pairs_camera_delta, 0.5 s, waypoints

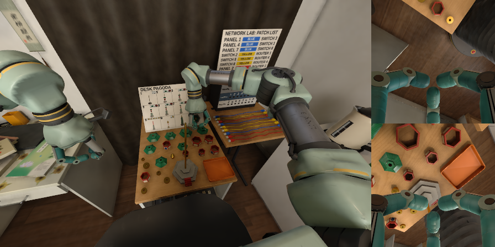R 57 17 599, 12 87 48, 47 38 -80, 16, tips 0 -16 132, 14 8 133, -14 8 133. L -288 100 380, 0 76 66, 96 18 -21, 11, tips 0 14 132, 12 -7 132, -12 -7 132. Base. Camera 613, 0 -75 -66

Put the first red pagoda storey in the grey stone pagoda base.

R: position x=-6 y=+28 z=+79 rotation rx=-3.9 ry=-33.3 rz=-35.8 grip=-1 thumb thumb_x=+0 thumb_y=+0 thumb_z=+0 index index_x=+0 index_y=+0 index_z=-1 middle middle_x=+0 middle_y=+0 middle_z=-1 | L: position x=+0 y=+0 z=+0 rotation rx=+0.0 ry=+0.0 rz=+0.0 grip=-1 thumb thumb_x=+0 thumb_y=+0 thumb_z=+0 index index_x=+1 index_y=+0 index_z=+0 middle middle_x=+0 middle_y=+0 middle_z=+0 | base forward=+0 left=+0 turn_left=+0.0
